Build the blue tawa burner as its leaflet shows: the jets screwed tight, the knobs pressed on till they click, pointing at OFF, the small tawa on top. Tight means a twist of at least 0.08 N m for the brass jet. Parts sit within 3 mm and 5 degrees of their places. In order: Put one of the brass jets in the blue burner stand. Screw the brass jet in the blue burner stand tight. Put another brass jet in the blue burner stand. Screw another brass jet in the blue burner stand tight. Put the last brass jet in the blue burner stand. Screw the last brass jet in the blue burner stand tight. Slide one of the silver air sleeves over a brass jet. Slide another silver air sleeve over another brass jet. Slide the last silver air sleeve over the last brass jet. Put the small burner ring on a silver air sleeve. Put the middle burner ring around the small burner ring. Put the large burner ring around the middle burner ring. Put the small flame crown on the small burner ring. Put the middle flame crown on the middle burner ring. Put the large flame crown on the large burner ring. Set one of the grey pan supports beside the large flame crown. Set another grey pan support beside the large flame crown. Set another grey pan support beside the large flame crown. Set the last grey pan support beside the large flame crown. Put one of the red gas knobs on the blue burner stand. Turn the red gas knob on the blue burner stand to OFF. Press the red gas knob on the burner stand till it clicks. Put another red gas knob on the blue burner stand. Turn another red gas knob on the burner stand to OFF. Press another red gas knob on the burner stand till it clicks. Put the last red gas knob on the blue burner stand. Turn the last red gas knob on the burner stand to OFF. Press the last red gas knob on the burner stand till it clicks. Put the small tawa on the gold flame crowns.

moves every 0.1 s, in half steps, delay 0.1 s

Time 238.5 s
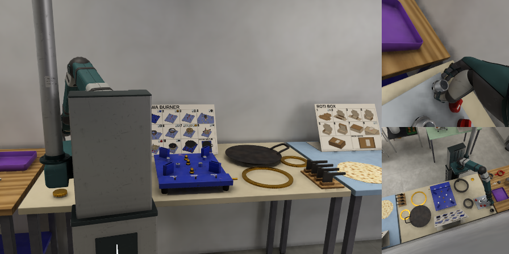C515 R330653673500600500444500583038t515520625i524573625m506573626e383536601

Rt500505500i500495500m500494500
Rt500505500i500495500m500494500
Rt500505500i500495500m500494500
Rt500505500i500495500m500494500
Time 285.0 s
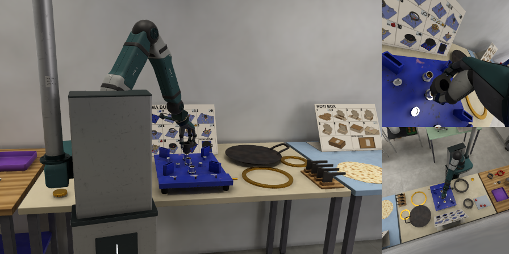C515 R497628636500600500560500580048t515513625i524575625m507576625e457500575

hold
R502498498
R502500500500500500500
R502502498
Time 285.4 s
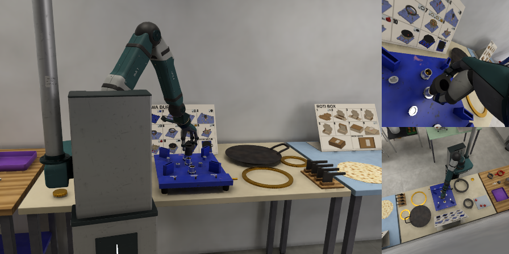C515 R498629635500600500561500579048t515513625i524575625m507576625e457500575

R500508496
R500512496
R500514498
R500510498
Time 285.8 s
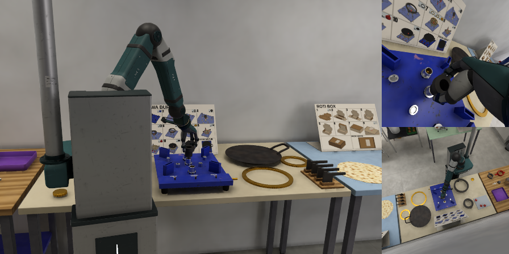C515 R499631635500600500561500579048t515513625i524575625m507576625e458501576

R500504498
R500500500
hold
R500498500500500500500
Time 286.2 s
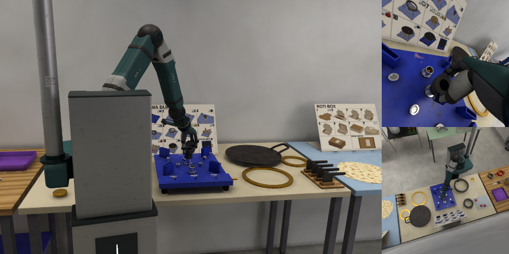C515 R499633635500600500561500579048t515513625i524575625m507576625e459502577

R500500500
R498504500
R498508500
R498510500
R500508500
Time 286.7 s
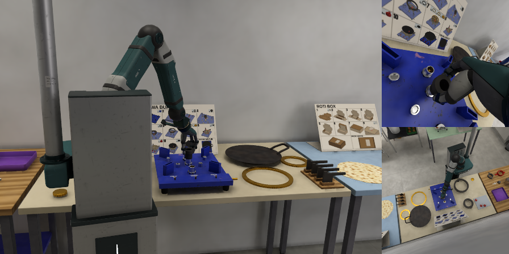C515 R498634635500600500561500579048t515513625i524575625m507576625e459503578

R500508500
R500508498
R500508498
R500508500
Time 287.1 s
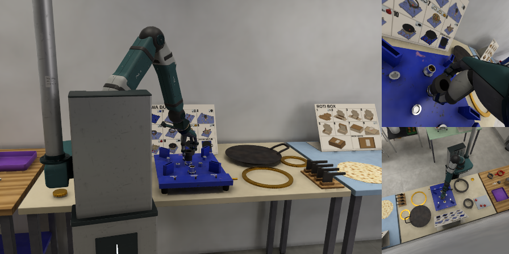C515 R498636634500600500561500579048t515513625i524575625m507576625e461504579

R500508500
R500508500
R500508500
R500508500
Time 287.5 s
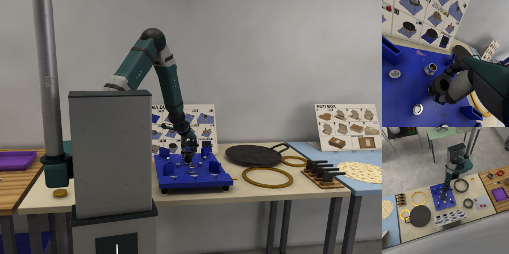C515 R499638635500600500561500579048t515513625i524575625m507576625e461506580

R500508500
R500506500
R500498500
hold
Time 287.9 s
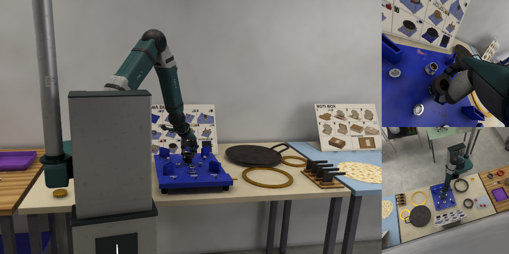C515 R499640635500600500561500579048t515513625i524575625m507576625e462506581

hold
hold
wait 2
R498500498t502515498i499492499m500493499
Rt500505500i500497500m500498500
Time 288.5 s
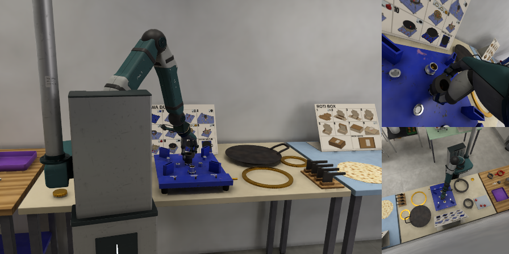C515 R499640635500600500561500579048t515513625i524575625m507576625e462506581

Rt500499500i500501500m500501500
R500500500t500497500i500503500m500503500
Rt500495500i500505500m500505500
Rt500488500i500516500m500514500
Rt500492500i500513500m500512500
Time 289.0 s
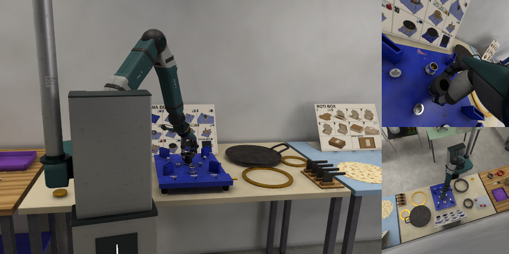C515 R498640634500600500561500579062t516506625i524583626m507584626e462506581

Rt500496500i500508500m500507500
R500494500
R496460502
R485426504500496500500t500501500
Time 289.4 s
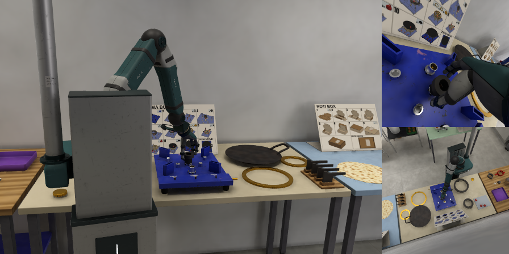C515 R498638635500600500561500579074t516502625i524591626m507591626e462506581

R454430513500488500500
R425456524500482500500
R410482533500478500500
R404494534500476500500
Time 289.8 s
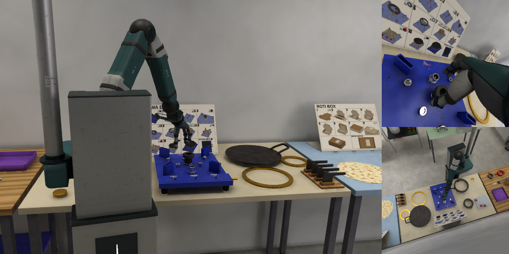C515 R488626638501600500553500585073t515503625i524591626m507591626e452498574

R398500533500476502500
R398500535500476502500
R398502535500474502500
R396502535500474500500
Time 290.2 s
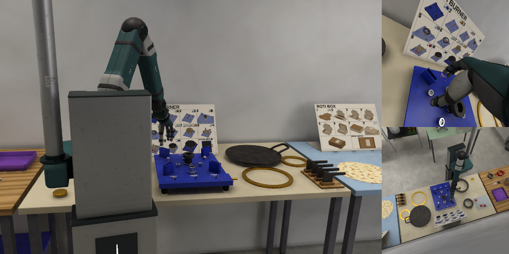C515 R467626645500600500537500593073t515503625i524591626m507591626e444496576

R396502533500474502500
R396500535500476502500
R396500535500476502500
R396500535502476500500
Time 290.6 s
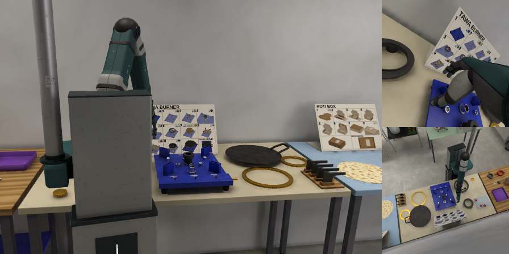C515 R444626653500600499517501599073t515503625i524591626m507591626e435497580

R396500533502476500500
R396500533500476502500
R396502533500478502500
R398506531500478502500
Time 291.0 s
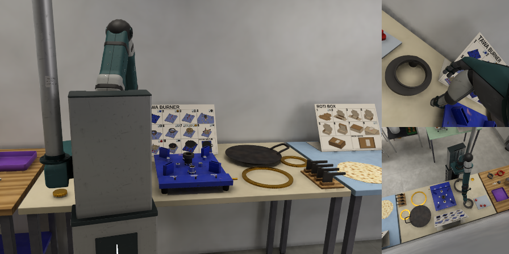C515 R423626660500600499499501600073t515503625i524591626m507591626e427499584

R408520528500480500500
R425536522502484500500
R454546513502492502500
R481544504
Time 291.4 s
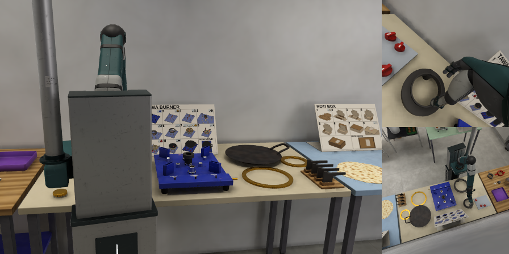C515 R408632665501600500488500599073t515503625i524591626m507591626e421505591

R494526499
R498510500
hold
hold
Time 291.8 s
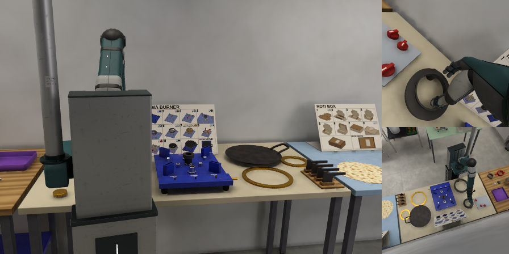C515 R408636665500600500488500599073t515503625i524591626m507591626e420507593

hold
Rt500498500i499502500m500501500
Rt500494500i498507500m499505500
Rt500489499i498509500m498510500
Rt500488499i498511499m498513500
Rt500491498i499507498m498511499
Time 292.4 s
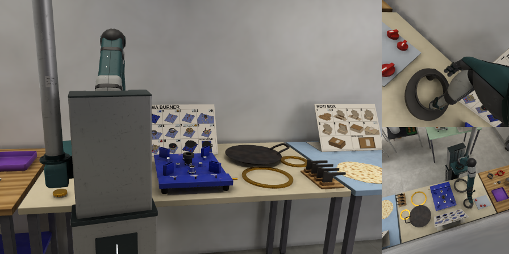C515 R408636665500600500488500599093t515493624i522602625m505600626e420507593

Rt500495499
hold
hold
hold
